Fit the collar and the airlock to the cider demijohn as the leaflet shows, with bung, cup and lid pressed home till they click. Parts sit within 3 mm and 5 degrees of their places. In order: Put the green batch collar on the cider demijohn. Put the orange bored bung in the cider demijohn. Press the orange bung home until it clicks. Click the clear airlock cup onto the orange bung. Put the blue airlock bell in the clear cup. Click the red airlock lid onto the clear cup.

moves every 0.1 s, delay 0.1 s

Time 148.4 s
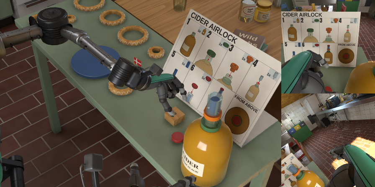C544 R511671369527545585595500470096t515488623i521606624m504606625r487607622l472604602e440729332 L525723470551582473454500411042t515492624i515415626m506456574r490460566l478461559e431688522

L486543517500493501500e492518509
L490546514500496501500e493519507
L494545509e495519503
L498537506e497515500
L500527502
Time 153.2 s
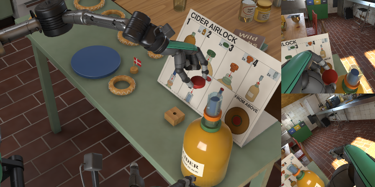C544 R511671369527545585595500470096t515488623i521606624m504606625r487607622l472604602e440728332 L538683455535582455421500439019t515474623i515425625m506455563r490457556l478458551e436671510

L513488480
L508497488500500499500
hold
hold
hold
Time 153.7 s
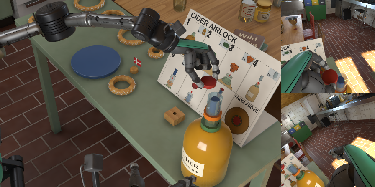C544 R511671369527545585595500470096t515488623i521606624m504606625r487607622l472604602e440729332 L542680449535582455420500440019t515474623i515425625m506455563r490457556l478458551e438669502

L503500495
L507501489
L509502484499500500500
L509503485e503495481
L506504489e501494487
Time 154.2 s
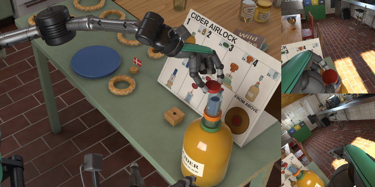C544 R511671369527545585595500470096t515488623i521606624m504606625r487607622l472604602e440729332 L546681443534582454420499440019t515474623i515425625m506455563r490457556l478458551e440668495

L503504494e501497493
L501504498e500496498
L500505500e500497501
L499503500e500498502
L499505500e499499503
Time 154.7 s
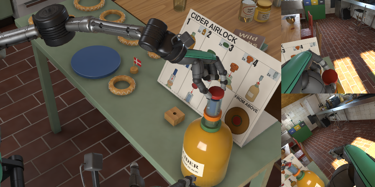C544 R511671369527545585595500470096t515488623i521606624m504606625r487607622l472604602e440729332 L546684442535582454420499440019t515474623i515425625m506455563r490457556l478458551e439667493

hold
hold
hold
hold
hold
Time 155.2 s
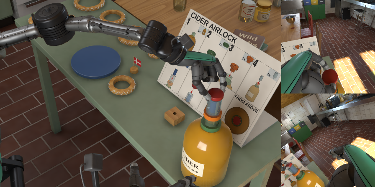C544 R511671369527545585595500470096t515488623i521606624m504606625r487607622l472604602e440728332 L546684442535582454420499440019t515474623i515425625m506455563r490457556l478458551e439666494

L500504500
L500508500
L500511500
L500513499
L501513499t505459480i508553474
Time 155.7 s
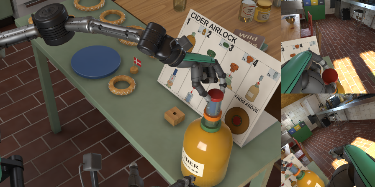C544 R511671369527545585595499470096t515488623i521606624m504606625r487607622l472604602e440728332 L546686442536581454420501440018t517472623i516423624m506455563r490457556l478458551e439668495

L502512500
Lt503461482
hold
L502510500t503459479i507552476
L502507500
L501503500
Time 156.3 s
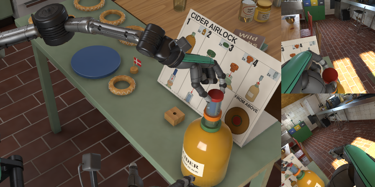C544 R511671369527545585595500470096t515488623i521606624m504606625r487607622l472604602e440729332 L546686442536581454420501440018t518472623i516422624m506455563r490457556l478458551e439668495

L501499501
L501496501
hold
L500497501
hold
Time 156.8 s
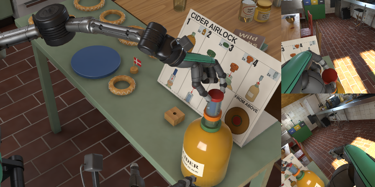C544 R511671369527545585595500470096t515488623i521606624m504606625r487607622l472604602e440728332 L546685442534582454420499440018t516472623i515423624m506455563r490457556l478458551e439667494

hold
L499499501t503477492i503529493
L499500501t501500500i500501500
Lt500501500i500499500
Li500498500
Lt500501500i500498500
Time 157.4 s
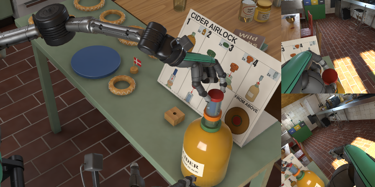C544 R511671369527545585595500470096t515488623i521606624m504606625r487607622l472604602e440728332 L546685442535582454420500440022t516475623i515421624m506455563r490457556l478458551e439667495

Lt500501500i500498500
Lt500503500i500496500
L499499501t500506500i500496500m500500502r500501501l500501501
L496493506t500515501i501492501m500501506r500501502l500500503
L492485513t499510501i500497501r500502506l500501503
L489478524t500511500i500493500m500500506r500501504l501502506
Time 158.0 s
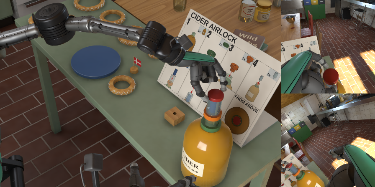C544 R511671369527545585595500470096t515488623i521606624m504606625r487607622l472604602e440728332 L544682445535582454420500439038t515487624i515412625m506456568r490459559l478459553e438666498

L487474532t500508500i500494500m500500506e489489527
L486473535i500496500r500502503l500500503e488488527
L487475534i500501500r500502503l500500502e487490525
L490480527i500503500r500501503
L493487519i500503500
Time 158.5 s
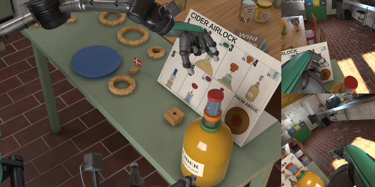C544 R511671369527545585595500470096t515488623i521606624m504606625r487607622l472604602e440728332 L538669462535581454420500440048t515495624i515409625m506456574r490461564l478461559e433661511

L496493510r500499501l501500501
Lr500499501
Lr500499501
hold
Lr500500501
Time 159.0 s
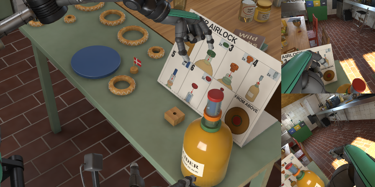C544 R511671369527545585595500470096t515488623i521606624m504606625r487607622l472604602e440728332 L537668464535582454420500440047t515496624i515411625m506456574r490460565l479461560e432661512

hold
hold
hold
hold
hold
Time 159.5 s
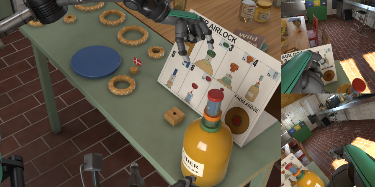C544 R511671369527545585595500470096t515488623i521606624m504606625r487607622l472604602e440728332 L537668464535582454420500440047t515496624i515411625m506456574r490460566l479461560e432661512

done
